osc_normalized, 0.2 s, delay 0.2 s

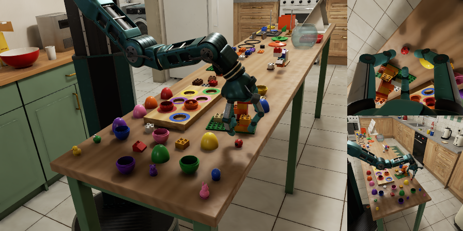R 435 469 66, 0 0 -100, -29 -96 0, 48, tips 0 -33 153, 28 16 153, -28 16 153. Base. Camera 1240 278 487, -91 1 -41, 4 100 -8

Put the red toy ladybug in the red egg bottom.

[-0.002, -0.002, -0.113, 0.004, -0.002, 0.236, 0.52, 0.000, 0.016, 0.000, -0.011, -0.008, 0.000, 0.011, -0.008, 0.000, 0.000, 0.000, 0.000]
